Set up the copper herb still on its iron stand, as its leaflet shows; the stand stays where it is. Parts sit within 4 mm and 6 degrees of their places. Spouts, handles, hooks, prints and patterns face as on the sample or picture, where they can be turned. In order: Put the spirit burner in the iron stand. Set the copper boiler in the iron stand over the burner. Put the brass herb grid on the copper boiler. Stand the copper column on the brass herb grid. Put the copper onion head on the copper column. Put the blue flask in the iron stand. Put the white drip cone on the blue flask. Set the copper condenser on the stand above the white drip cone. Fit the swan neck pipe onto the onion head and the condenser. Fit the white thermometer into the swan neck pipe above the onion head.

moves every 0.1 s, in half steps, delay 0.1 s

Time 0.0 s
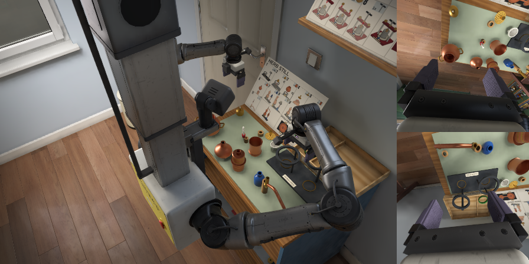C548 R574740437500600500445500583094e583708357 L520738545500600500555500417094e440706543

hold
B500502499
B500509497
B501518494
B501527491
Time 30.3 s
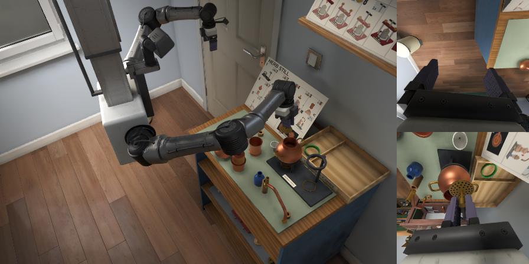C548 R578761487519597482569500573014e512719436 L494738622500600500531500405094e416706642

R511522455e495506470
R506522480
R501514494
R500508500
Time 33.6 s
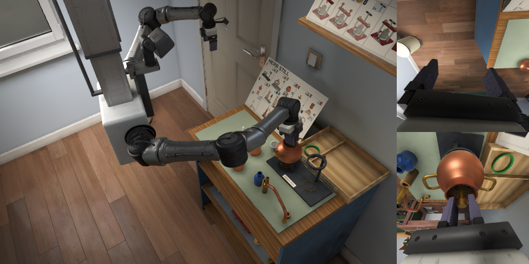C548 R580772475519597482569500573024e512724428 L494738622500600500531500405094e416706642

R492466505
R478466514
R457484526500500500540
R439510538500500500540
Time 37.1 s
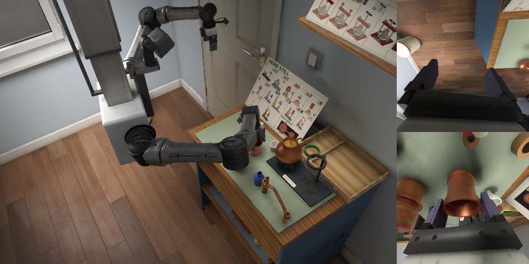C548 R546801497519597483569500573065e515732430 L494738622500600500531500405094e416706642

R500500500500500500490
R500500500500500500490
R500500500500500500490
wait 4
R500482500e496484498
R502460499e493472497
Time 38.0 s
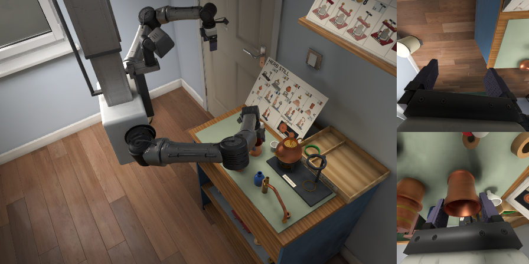C548 R546800497519597483569500573064e515732430 L494738622500600500531500405094e416706642

R507434496500504500500
R513414491500510500500
R522400486500516500500
R528398481500522500500
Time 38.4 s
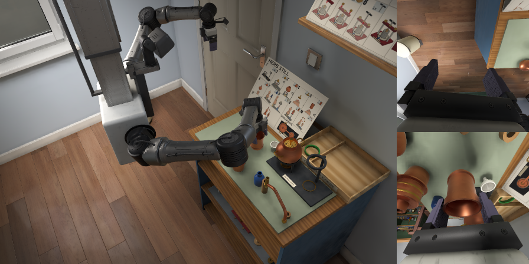C548 R548785496518597482572499569064e513725429 L494738622500600500531500405094e416706642

R538400475500526500500
R545406470498526501500
R554414465498526501500e489464509
R560420460499526498500
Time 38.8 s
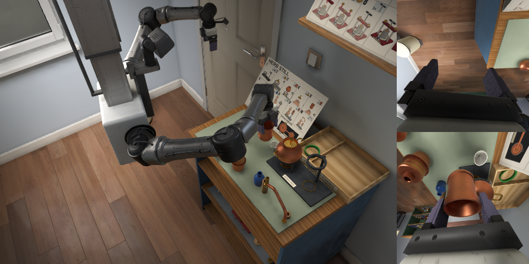C548 R557764490513597479584500554064e510717428 L494738622500600500531500405094e416706642

R567430453499526498500
R574446449500526500500
R575472451500526500500
R568498458499522498500
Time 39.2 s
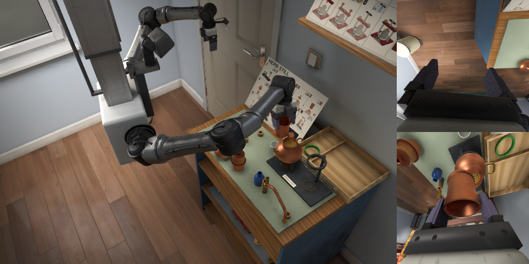C548 R572750479509597477593500536064e509713432 L494738622500600500531500405094e416706642

R543524474499512498500
R518536488499504498500
R505534497
R500520500
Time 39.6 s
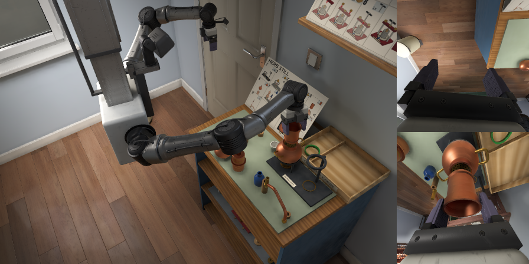C548 R579755474507597476596500529064e511716436 L494738622500600500531500405094e416706642

hold
R500502500
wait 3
R501502502
R501506502
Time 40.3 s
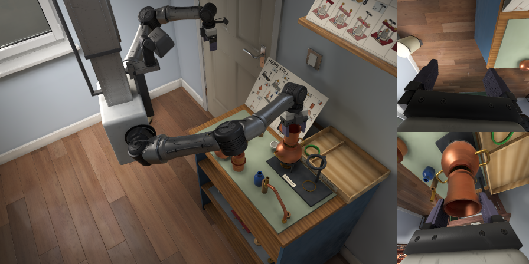C548 R579756474508597476596500529064e512717435 L494738622500600500531500405094e416706642

R500508500
R500508500
R500508500
R500508500
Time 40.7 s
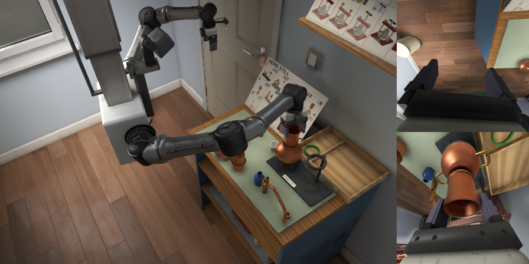C548 R579758475507597476596500529064e512718435 L494738622500600500531500405094e416706642

R500510500
R500510500
R500510500
R500512500
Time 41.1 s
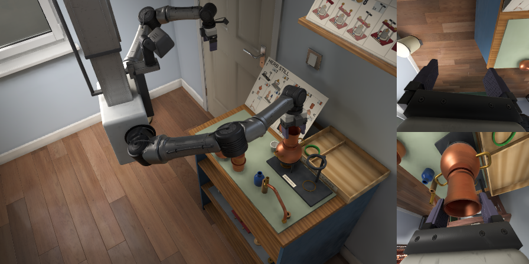C548 R579760475508597476596500529064e512719435 L494738622500600500531500405094e416706642

R500514500
R497516499
R497516499
R494516499498500501500
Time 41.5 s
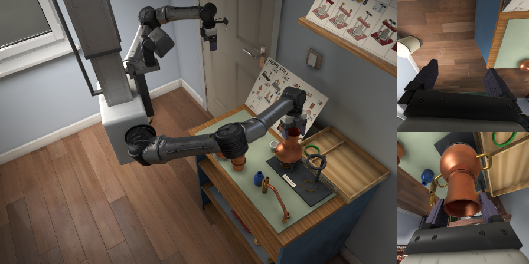C548 R579762475508597476596500529064e512720434 L494738622500600500531500405094e416706642

R494520499
hold
R497516499
R497510499
